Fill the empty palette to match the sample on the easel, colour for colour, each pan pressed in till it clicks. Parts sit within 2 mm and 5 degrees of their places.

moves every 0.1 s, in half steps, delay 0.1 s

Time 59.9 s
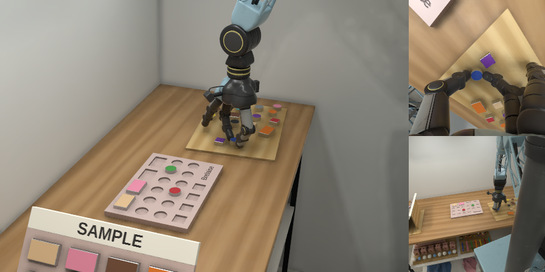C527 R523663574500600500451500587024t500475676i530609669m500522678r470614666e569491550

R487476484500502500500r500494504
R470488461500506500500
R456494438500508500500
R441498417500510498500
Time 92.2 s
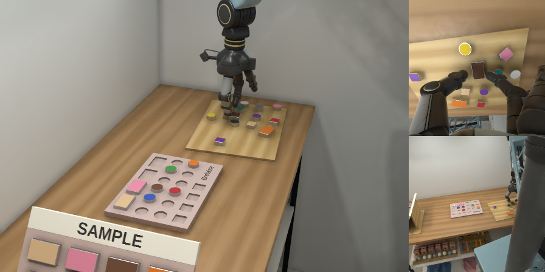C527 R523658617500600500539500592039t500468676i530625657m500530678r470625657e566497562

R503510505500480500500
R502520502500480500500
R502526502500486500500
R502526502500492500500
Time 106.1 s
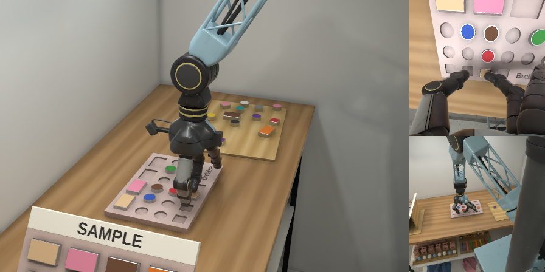C527 R494661502498600494529506596032t500471676i530622659m500526676r470624657e562499495

hold
Rm500500504
R501514494t500497500m500504504
R501502494m500505504
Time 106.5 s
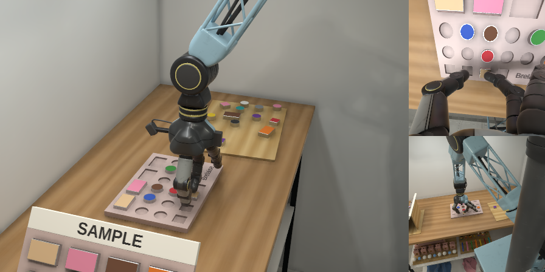C527 R494661502498600494529506596032t500471676i530622659m500526676r470624657e562499495

R501490494m500506504
R504484501502498498500m500506503
R508482512509494497500
R520484536511484498500m500500499
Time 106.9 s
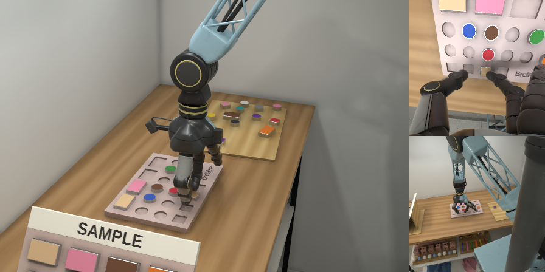C527 R495659501499600496527504596041t500468676i530622659m500532680r470624657e564498494

R538488565506474499500m500498498
R555490596504462499500
R563492608502456500500
R569496611500454500500
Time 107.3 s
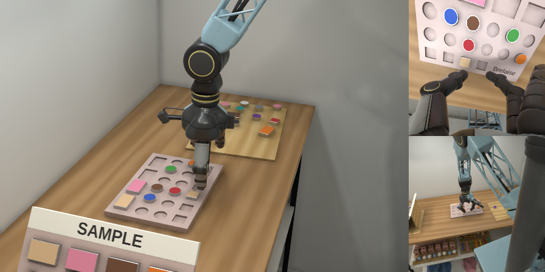C527 R503656516500600500506500600039t500468676i530622659m500530679r470624657e567493499

R568496613498454498500
R566496612500454498500
R565498608500456498500
R563500606500456500500
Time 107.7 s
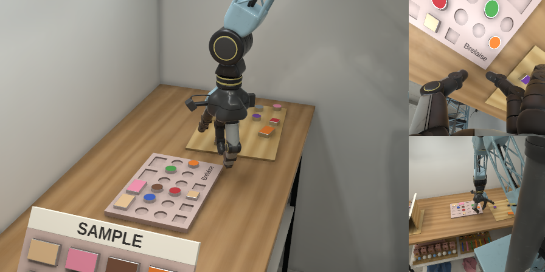C527 R517656539499600500473500596039t500468676i530622659m500530679r470624657e570486519

R561502606500458500500
R560502603500458498500
R560504599500460498500
R559506599500460500500
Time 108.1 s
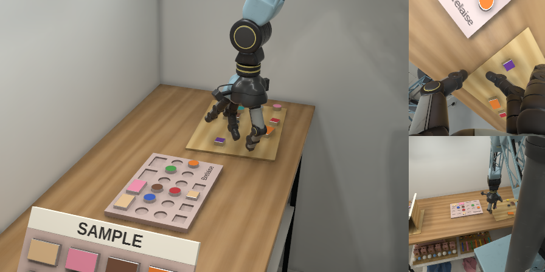C527 R529656560500600500445500583039t500468676i530622659m500530679r470624657e575483539

R559506599500460500500
R557504595500462498500
R552504590500464498500
R547506581500468500500
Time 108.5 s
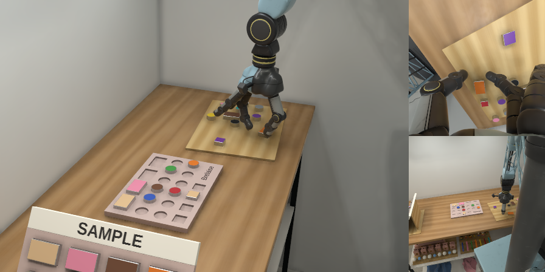C527 R541657580500600500424500565039t500468676i530622659m500530679r470624657e581482557

R535506559500476500500
R522504536500486500500e520502538
R510500514
hold
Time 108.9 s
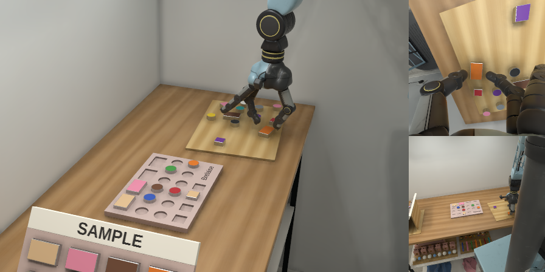C527 R547658591500600500415500552039t500468676i530622659m500530679r470624657e587483569

hold
hold
hold
R500506500
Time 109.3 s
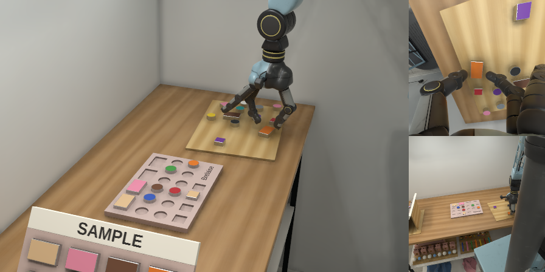C527 R547658591500600500415500552039t500468676i530622659m500530679r470624657e587483569

R500514500500498500500
R500524500
R500530500
R498526500
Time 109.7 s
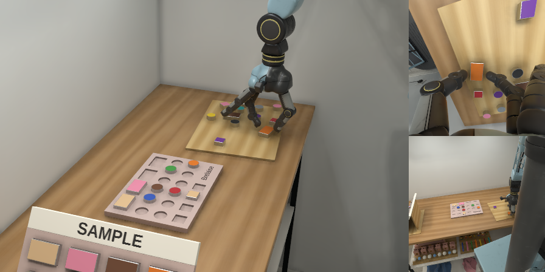C527 R548661591500600500414500551039t500468676i530622659m500530679r470624657e586485571

R500518500
R500508500
hold
Rt500502500i500503497m500498500
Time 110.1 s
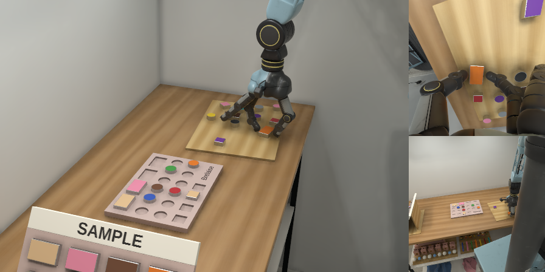C527 R547664591500600500414500551039t500468676i530622659m500530678r470624657e583487572

Rt500505500m500494500
hold
Rt500505500m500494500
Rt500505500m500494500
Rt500506500m500494500
Rt500502499i500503497m500497499
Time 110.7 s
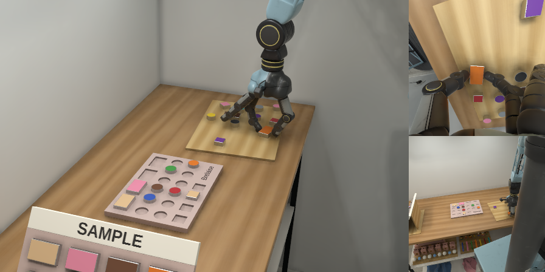C527 R547664591500600500414500551030t500472676i530621660m500525679r470624657e583487572

Rt500503499i500500499m500494498r500495505
Rt500503498i500498502r500493506
Rt500505499i500497502m500493498r500493506
Ri500499501r500494505
Ri500499501r500494505
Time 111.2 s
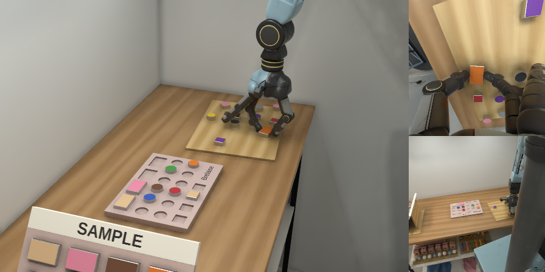C527 R547664591500600500414500551028t500473676i530617664m500524678r470618662e583487572

hold
R500500500r500499501
R500486500
R498472500
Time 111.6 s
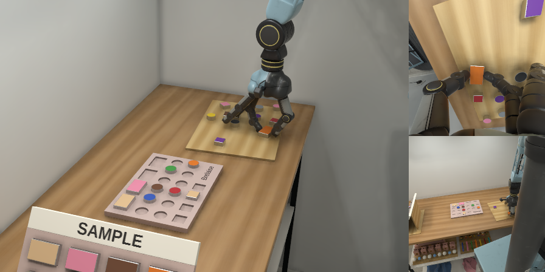C527 R547664591500600500414500551028t500473676i530616665m500524678r470614666e583487572

R493466495500500500500
R480474487
R448486471500496500500
R421494452500492500500
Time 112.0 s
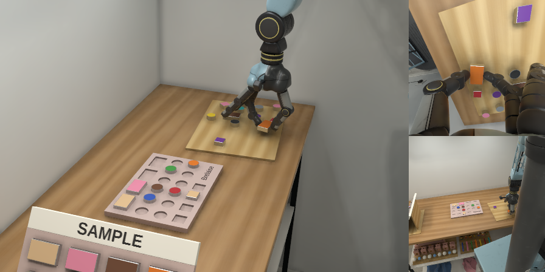C527 R545659590500600500414500551028t500473676i530616665m500524678r470615666e586484569

R397500436500490500500
R384500428500490500500
R379500425500490500500
R379500425500488500500
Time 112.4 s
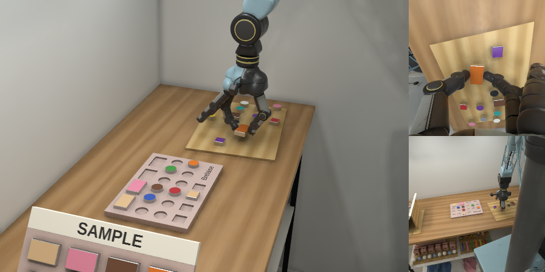C527 R526658578500600500411500546028t500473676i530616665m500524678r470615666e577487560

R378500427500488500500
R380502427500488502500
R381502425500490502500
R382500428500490502500
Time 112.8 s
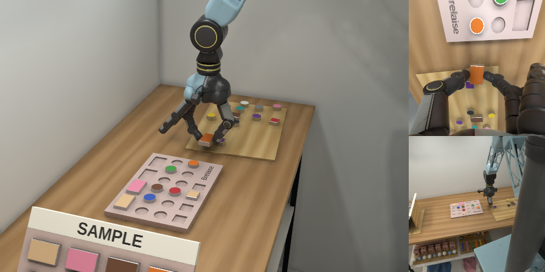C527 R501658563501600500408501539028t500473676i530616665m500524678r470615666e565494550

R390500433502490502500
R404502441502492502500
R430500458500494502500
R456500474500496502500
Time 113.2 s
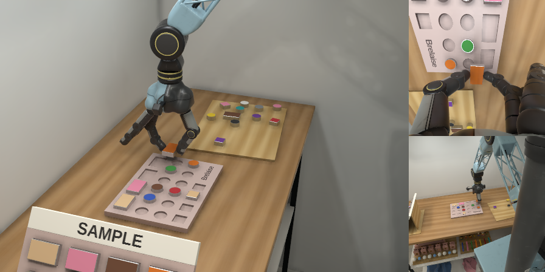C527 R479658549501600500405501532028t500473676i530616665m500524678r470615666e555504541

R482498489
hold
R502500500
hold
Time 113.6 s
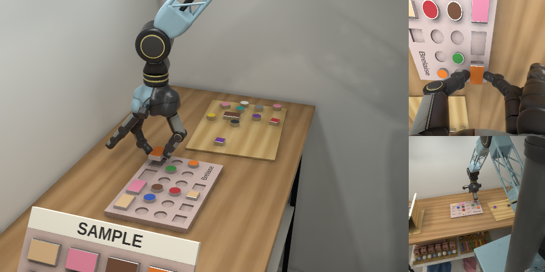C527 R473658545500600500405500531028t500473676i530616665m500524678r470615666e553506539

hold
hold
R498508500
R498518500500498500500
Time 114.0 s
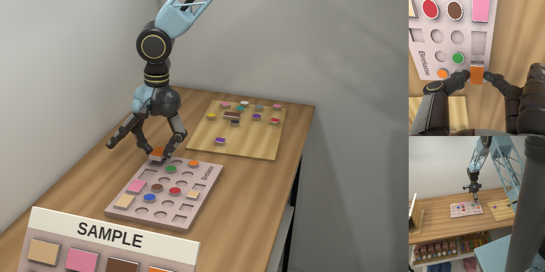C527 R473658545500600500405500531028t500473676i530616665m500524678r470615666e553506540

R498524500
R500520500t500504499m500495499
R500512500t500501500m500498500
Rt500499500m500501500
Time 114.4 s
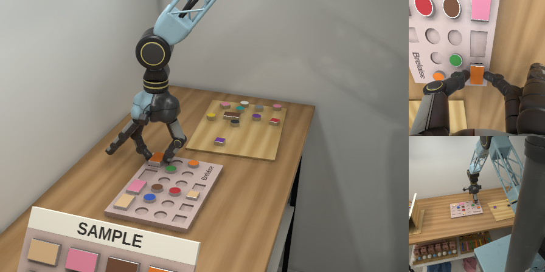C527 R473663545500600500405500530028t500473676i530616665m500524678r470615666e551509540

hold
Rt500498500m500501500
Rm500501500
Rt500496500m500503500
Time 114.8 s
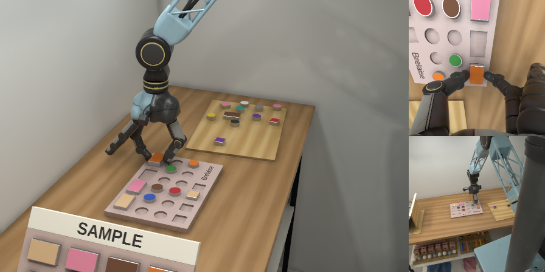C527 R473663545500600500405500530030t500472676i530616665m500526678r470615666e551509540

Rt500494500m500505500
Rt500493500m500506500
hold
Rt500495500m500504500
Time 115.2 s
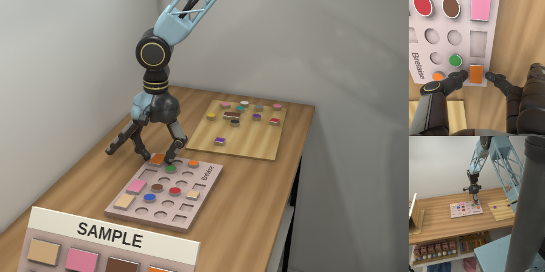C527 R473663545500600500405500530038t500468676i530616665m500529678r470615666e551509540

hold
R502500500m500499500
R502492500t500498501
R504484499t500499501
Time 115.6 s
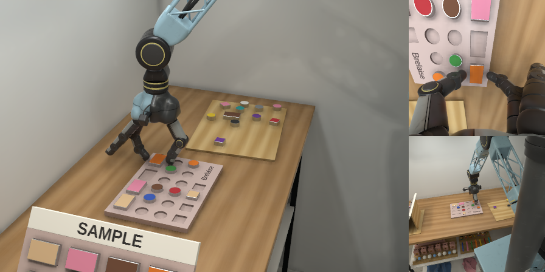C527 R473663545500600500405500530044t500465676i530616665m500532678r470615666e551509540

R515478496497500495500t500502500i500503497r500504497
R530480493496500489500t500504500i500506495m500499500r500507494
R530496493496500489500r500506495
R522514491497500491500i500509492r500505496
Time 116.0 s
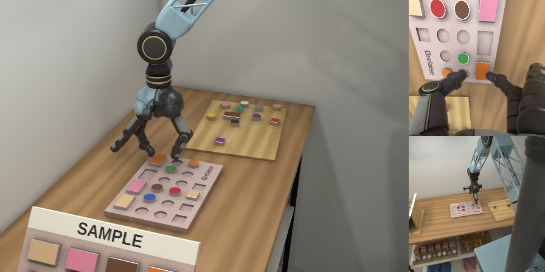C527 R477659544504600498405505530041t500466676i530617664m500530678r470618663e553507540

R511522496i500505496r500505496
R504520499i500505496r500505496
R506522499i500504496r500503497
Ri500502498m500500502
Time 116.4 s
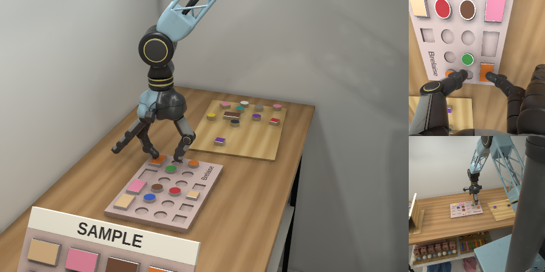C527 R478661544505600498405506530039t500468676i530623659m500530676r470623659e552507541

Ri500502498
Ri500504496m500500503
R506514499t500502500i500503497m500502503r500501499
R506502499m500498502
R506490499t500503499m500500501r500500501
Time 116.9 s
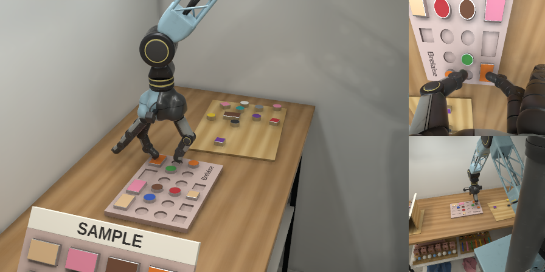C527 R478661544505600498405505530038t500468676i530622660m500530677r470624657e553507540

R506486503502500502500t500504499i500500499m500495499r500494505
R510484512503500509500t500505499i500498502m500495499r500493506
R529484533503504509500i500497502
R547486561503506507500t500499501i500507494m500502501r500507494
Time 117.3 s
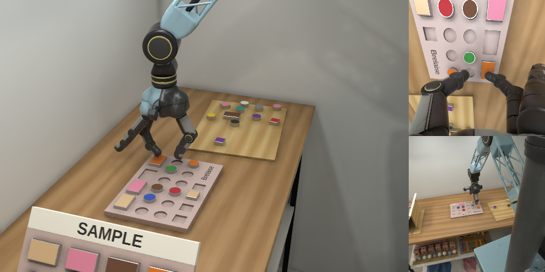C527 R480658544503600499405503530032t500472675i530618663m500527677r470618663e555504540

R563488584501510504500i500505496m500502501r500506495e538464549
R573490597500510502500i500506495r500506495e543468560
R578494604498512500500t500498500i500505496r500505496e540474561
R580498603500512498500e539478557
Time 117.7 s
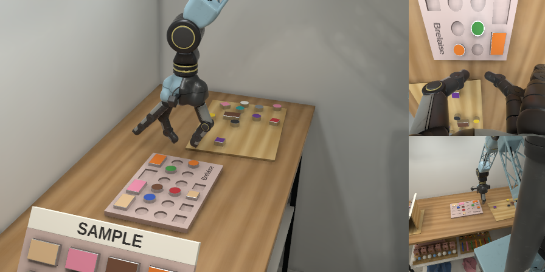C527 R491656560499600500407499535033t500472676i530621660m500528678r470619662e563496548

R578500602500512498500e537482557
R578504602500510498500r500502498
R578506602500510500500
R577506600500510500500
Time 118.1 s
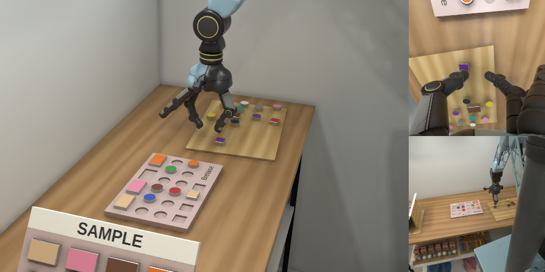C527 R508656581500600500410500543034t500470676i530624657m500528678r470624658e571493560

R570506591500510500500
R558508577500508498500
R542508552500506498500
R527506533500504500500
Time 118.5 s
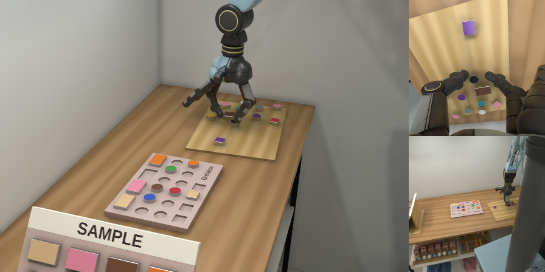C527 R522657600500600500413500549034t500470676i530625657m500528678r470624657e578491572

R512502516
hold
hold
hold
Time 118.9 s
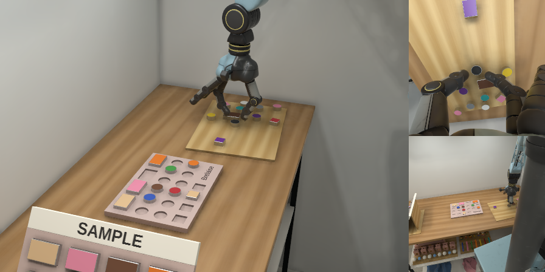C527 R525658605499600499414500550034t500470676i530625657m500528678r470624657e579492575

R500506498
R500512498500500498500
R500522498
R500528500
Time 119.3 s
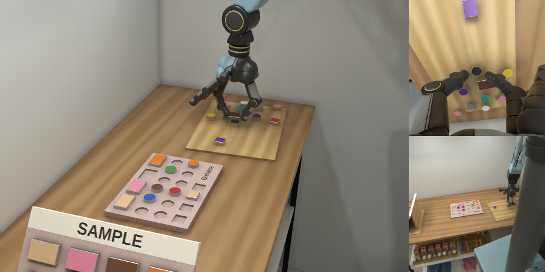C527 R525659604500600500414500550034t500470676i530625657m500528678r470624657e578492575

R502526500
R500518500
R500508500
hold
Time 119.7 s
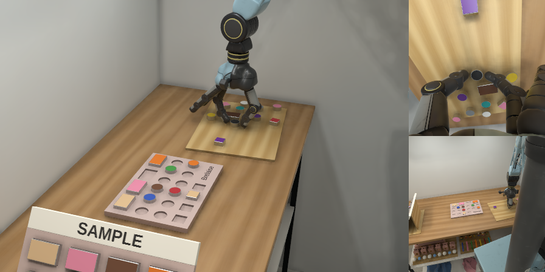C527 R525664604500600499414501550034t500470676i530625657m500528678r470624657e576496576

Rt500502500m500499500
Rt500505500m500496500
hold
Rt500505500m500496500
Rt500505500m500496500
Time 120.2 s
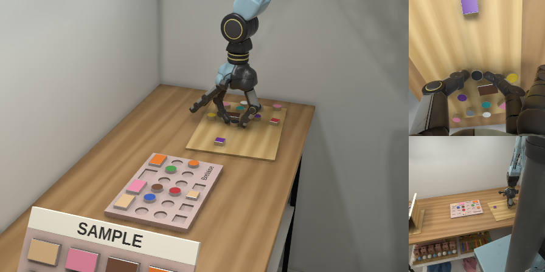C527 R525664604500600500414501550029t500473676i530625657m500525678r470624657e576496576

Rt500505500m500496500
Rt500501500m500500501
Rt500503499i500497502m500496499r500498502
Ri500494505m500495498r500493506
Rt500505498i500493506m500494498
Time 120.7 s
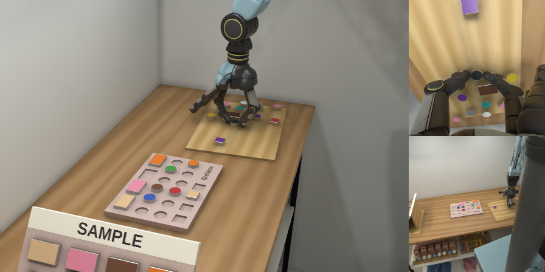C527 R525664604501600499414501550025t500475676i530623659m500523678r470624658e576496576

Ri500492506r500493505
Ri500492506r500494504
Rt500504499i500493505r500494504
R500498500i500494504r500493505
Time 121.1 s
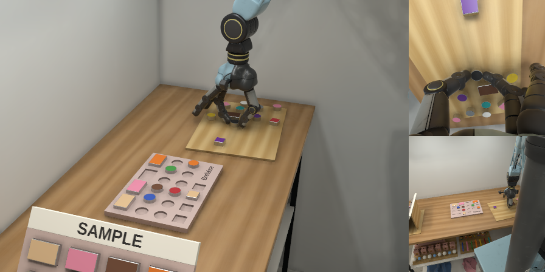C527 R525664604501600499414501550024t500475676i530614666m500522678r470615665e576496576

R500486500
R498470500
R493466493502504500500
R485476479502508500500
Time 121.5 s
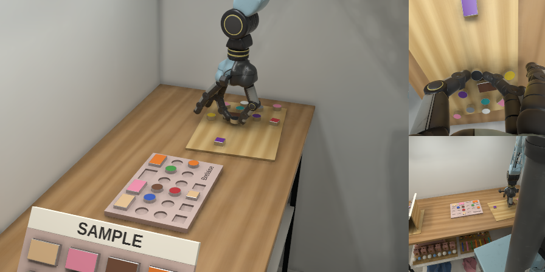C527 R525660604500600500414500551024t500475676i530609669m500522678r470609669e577494575

R468488450500516500500
R450494425500522500500
R433498402500530500500
R423500390500534500500
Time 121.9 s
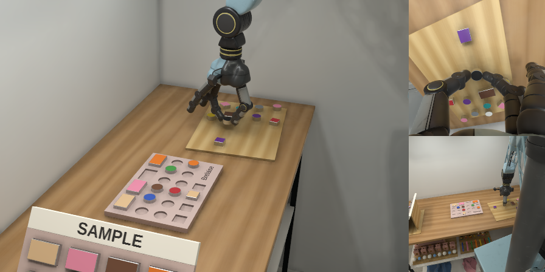C527 R517658593500600500421500561024t500475676i530609669m500522678r470608669e574492567

R422500386500536500500
R420500385500536500500
R422502384500536500500
R422502386500534500500
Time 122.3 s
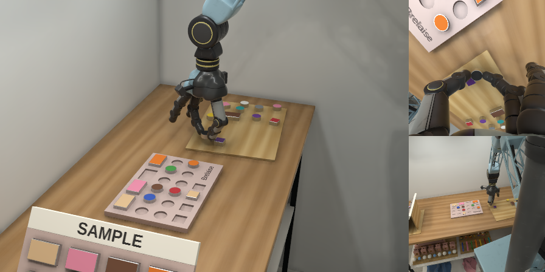C527 R501658569500600500440500580024t500475676i530609669m500522678r470608669e565494548

R428500395500532500500
R438500409502528502500
R456500436502520502500
R472500459500512502500
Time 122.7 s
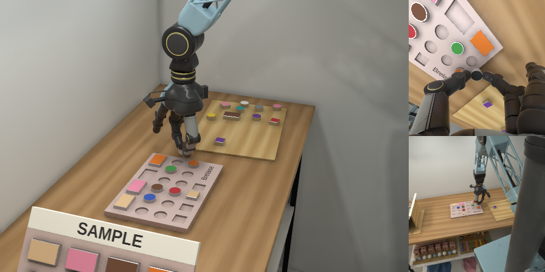C527 R488658549500600500459500591024t500475676i530609669m500522678r470608669e558499530

R488500484
hold
hold
hold
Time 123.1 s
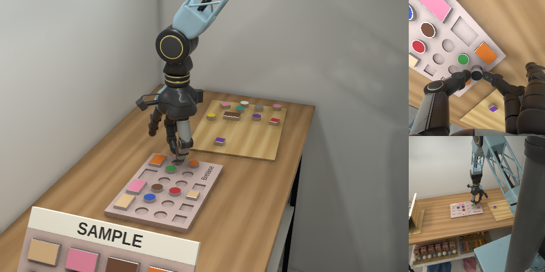C527 R485658545500600500462500592024t500475676i530609669m500522678r470608669e556500526

R498508500500502500500
R496516499
R498522500
R498520500t500503499m500496499
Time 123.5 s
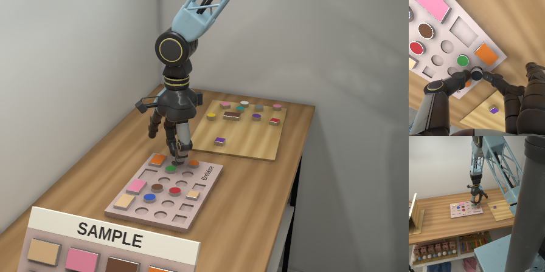C527 R485661545500600500463500593024t500475676i530609669m500522678r470608669e555502526

R500512500t500501500m500499500
Rt500499500m500501500
R500500500500500500500
Rt500498500m500501500
hold
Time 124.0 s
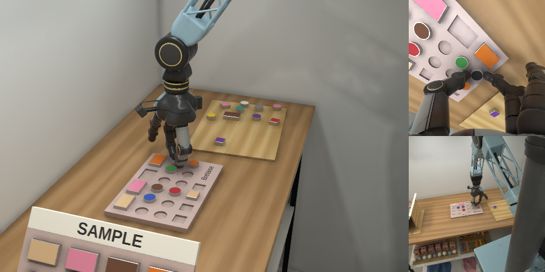C527 R485663545500600500463500593026t500475676i530609669m500524678r470608669e554503526

Rt500496500m500502500
hold
Rt500496500
hold
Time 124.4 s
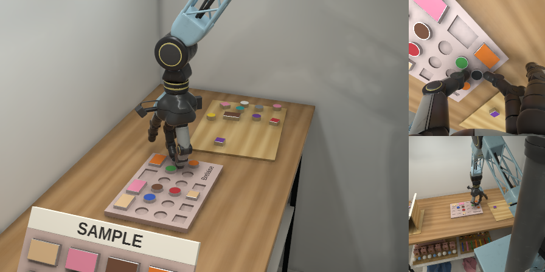C527 R485663545500600500463500593031t500472676i530609669m500525678r470608669e554503526

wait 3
R500492500
R502484498498500500500
R506478487494500497500t500501500i500506496m500501500r500506496
R512480474489500494500i500510493r500511492
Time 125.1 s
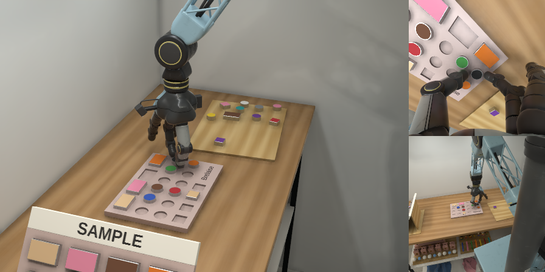C527 R485661544500600500463500593033t500470676i530609669m500526678r470608669e555502526

R511496473488500496500i500512491r500512491
R509514481492500497500i500510493r500510492
R505524493i500506495r500507495
R503522496i500504497
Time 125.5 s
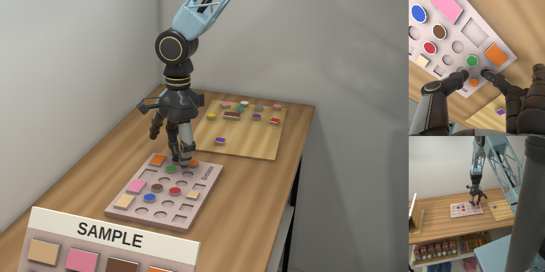C527 R487660540503600494463507593033t500470676i530620660m500526678r470620661e556501529

hold
R503518494m500501502
Rm500502503r500501499
hold
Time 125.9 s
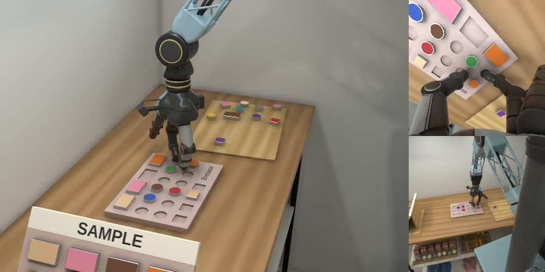C527 R487661540502600494463506593032t500470676i530625657m500526676r470623659e555502528

R503514494r500502498
R503502494m500502504
R503490496e508492515
R504486501502500500500m500501503r500503497
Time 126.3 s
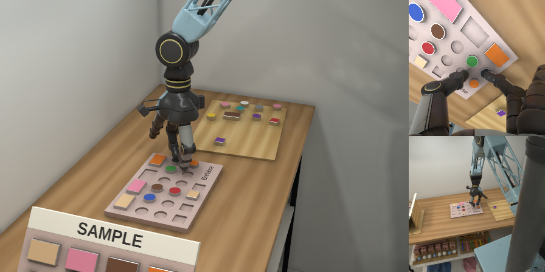C527 R487660540502600494463506593034t500470676i530624657m500527677r470622659e556502528

R506484513508498503500
R514486537510498504500m500499499
R523488571508498503500m500498498
R532490601
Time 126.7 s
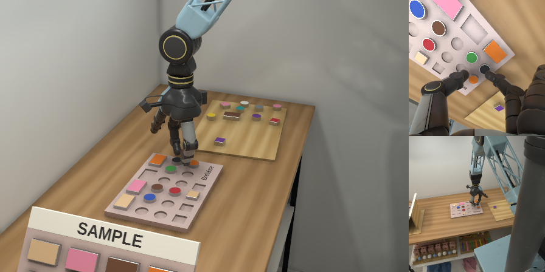C527 R489658542501600498462502592035t500470676i530624657m500528680r470622659e558499527

R540492614500496500500
R541494620500496500500r500504496
R542496623500496500500
R540496622500496500500
